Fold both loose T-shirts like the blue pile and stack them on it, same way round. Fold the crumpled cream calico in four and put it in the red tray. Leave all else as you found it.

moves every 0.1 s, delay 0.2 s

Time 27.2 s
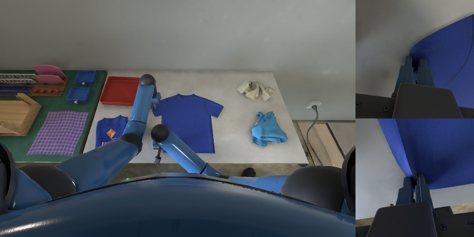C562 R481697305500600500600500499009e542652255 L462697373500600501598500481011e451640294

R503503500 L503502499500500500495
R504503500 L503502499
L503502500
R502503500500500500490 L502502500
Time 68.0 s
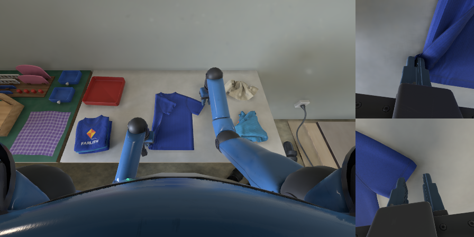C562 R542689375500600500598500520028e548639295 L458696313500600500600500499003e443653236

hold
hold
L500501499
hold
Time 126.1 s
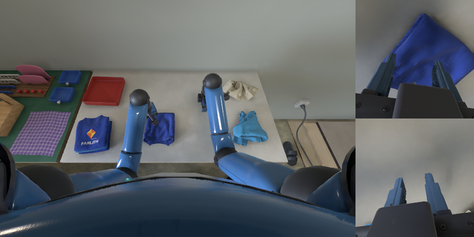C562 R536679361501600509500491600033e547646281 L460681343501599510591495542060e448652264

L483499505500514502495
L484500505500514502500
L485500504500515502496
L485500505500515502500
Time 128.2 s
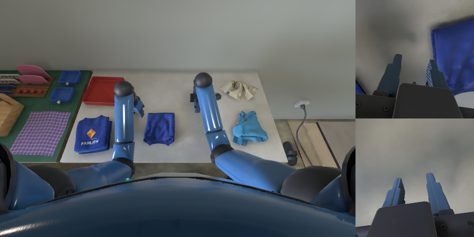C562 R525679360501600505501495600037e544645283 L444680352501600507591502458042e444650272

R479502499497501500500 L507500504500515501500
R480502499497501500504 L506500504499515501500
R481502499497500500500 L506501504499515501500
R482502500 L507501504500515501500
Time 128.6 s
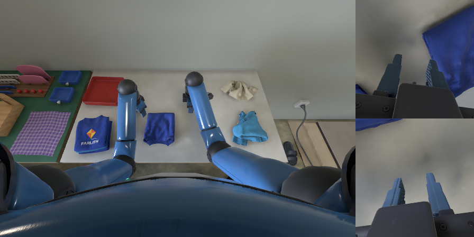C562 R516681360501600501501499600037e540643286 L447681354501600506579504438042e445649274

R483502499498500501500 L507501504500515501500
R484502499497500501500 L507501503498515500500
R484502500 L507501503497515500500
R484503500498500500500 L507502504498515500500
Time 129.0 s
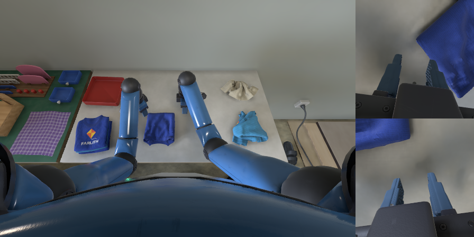C562 R509682360500600497501503600041e536641288 L449681355500600506565504424042e446648276

R485504499497500500500 L507503503498515500500
R485504499 L507503503499515499500
R486504499498500500500 L507504503499515499500
R486503499498500500500 L507504502498514500500
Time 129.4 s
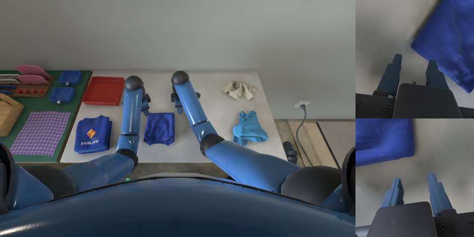C562 R501683360500600493501507600041e533639291 L453683357501600501542500409042e447647280

R486503500498500500500 L507504502497514500500
R487505500498500500500 L507505503497515500500
R488505500498500501500 L507505503497515500500
R489505499498500501500 L506505502496514500500
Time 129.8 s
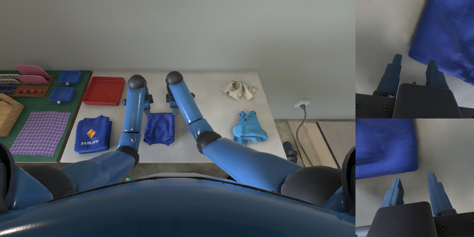C562 R495685360500599490501510599041e529636294 L456685358502600497521497402042e448646282

R491503499498500500500 L505504501496512500500
R494502499 L504502501498509500500
R497501500 L502501501
hold
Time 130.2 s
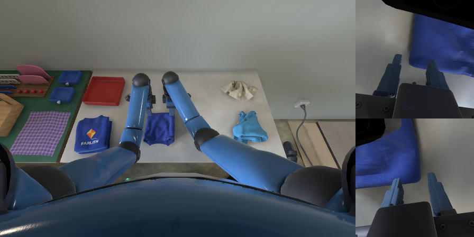C562 R490687359500599487501513599041e527634296 L459687359501600491501491400042e449644286

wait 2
L500500499
hold
R500503500 L500503500
R500506500 L499506500499500500500
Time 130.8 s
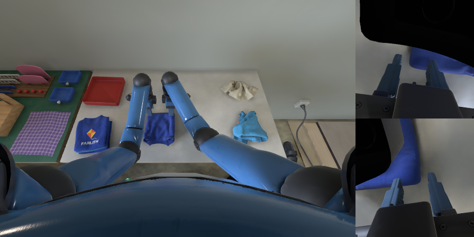C562 R490687359500599487501513599041e526634296 L459687359501600491499491400042e449644286

R500509500499500500500 L499510499498500500500
R499512500 L499512499498500500500
R499513501 L499514499498500500500
R499513501 L499513500498500500500
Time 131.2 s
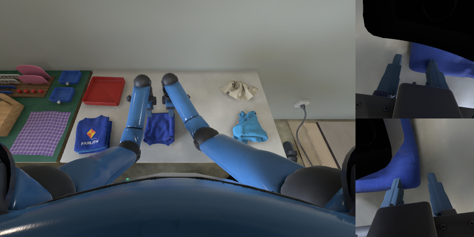C562 R490691359500599486501514599041e526633296 L459691359501599489499489401042e449644287

R500510501 L499510500498500501500
R500507500 L500507500
R500504500 L500504499
hold
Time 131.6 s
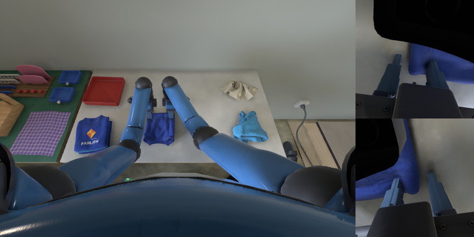C562 R489696360500599486501514599042e526633297 L458696359500599486499486401042e449644288

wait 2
R500501499500500500496 L500501499500500500496
R500501498 L500501498
R500500497 L500501497
R500500497 L500501497
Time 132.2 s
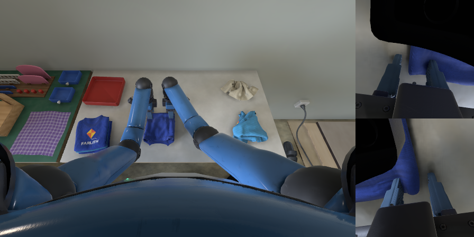C562 R489696360500599486501514599042e526633297 L458696359500599486499486401042e449644288

R500500497500500500496 L500500497
R500500497500500500496 L500500497500500500496
R500501497 L500501496
R500501497500500500496 L500501497500500500496
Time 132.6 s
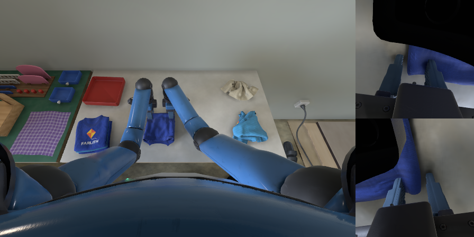C562 R489696359500599486501514599036e526633296 L458696358500599486499486401038e449644287

R500500497 L500501497
R500500497500500500496 L500500497500500500496
R500500497 L500500496
R500500497500499500496 L500501497500500500496
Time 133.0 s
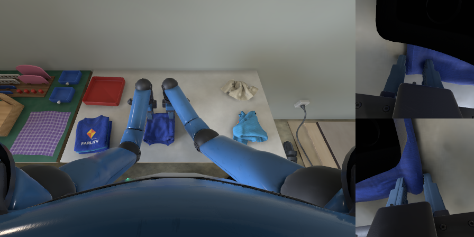C562 R489696358500599486501514599030e527634295 L458696357500599486499486401030e449644286

R500500497 L500501497
R500500498500500500496 L500500497500500500496
R500501498
R500501499500500500496 L500501499500500500496
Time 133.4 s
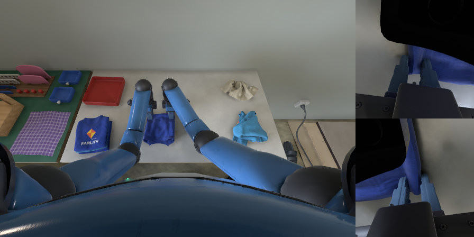C562 R489696356500599486500514599022e527635294 L458696356500599486499486401022e449645285

hold
R500501500500500500496 L500501499500500500496
hold
R500501500500500500497 L500501500500500500497
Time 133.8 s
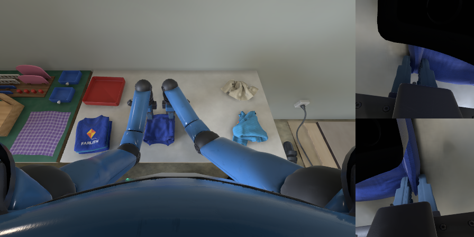C562 R489696356499599486501514599015e527635294 L458696355500599486499486401016e449645284

hold
R500501500500500500497 L500502500500500500497
hold
L500502500500500500497
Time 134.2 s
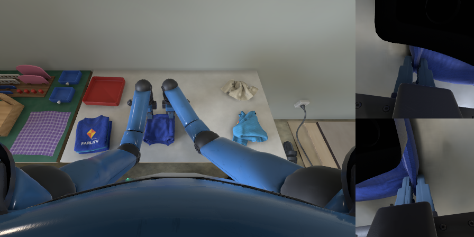C562 R489696356499599486501514599010e527635294 L458695355500599486499486401012e449645284

hold
L500502500
hold
R501501499 L500501500
R501496499503500499500 L500497500503501499500
R501490499507500499500 L500491499507501499500
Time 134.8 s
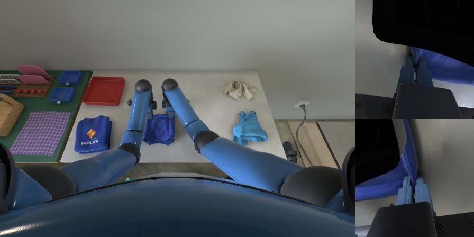C562 R489695356499599486501514599008e527635294 L458695355500599486499486401008e449645285

R500483497510500499497 L500483497510500500500
R500478496512500500500 L500477497512500500500
R500475495513500500500 L500475496512500500500
R500475495512500500500 L500475495512500500500
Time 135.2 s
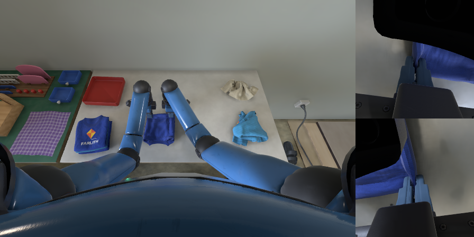C562 R489691355500600495501505600007e528639288 L458691354500600495499495400007e449647279

R500475495512500500500 L500476495512500500500
R500477495511500499500 L500477496511500500500
R501482495509500499500 L500481497509500500500
R500488496506500500500 L500487497507500500500
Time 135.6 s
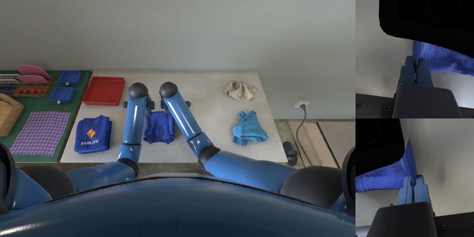C562 R489680353500599514501486599006e531644280 L458680353500599514499514401007e448650270

R500494498503500500500 L500494498
hold
hold
hold
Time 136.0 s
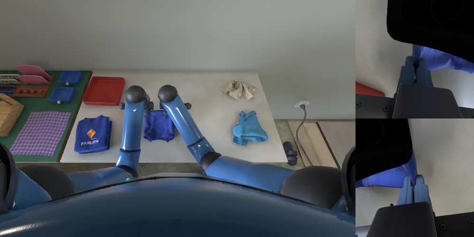C562 R489674352501597524501476597006e532646276 L458674351500597524499524403007e448651266

hold
hold
R500498500
R500495500e500497500 L500496500e500496500
